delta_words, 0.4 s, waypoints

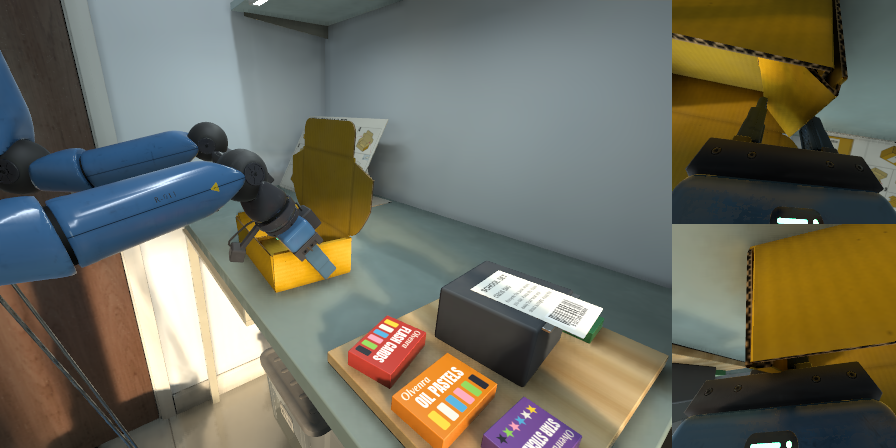R -21 273 529, 51 80 30, -50 0 86, 14. L -126 241 714, 57 78 25, -46 5 88, 46. Base. Camera 298, 0 34 94, 100 -1 0

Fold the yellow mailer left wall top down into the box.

R right 4 down 13 away 1 tipaway 1 tipright 1 close 4 L right 1 down 21 away 2 tipaway 2 ccw 2 tipleft 2 close 18 B500500500
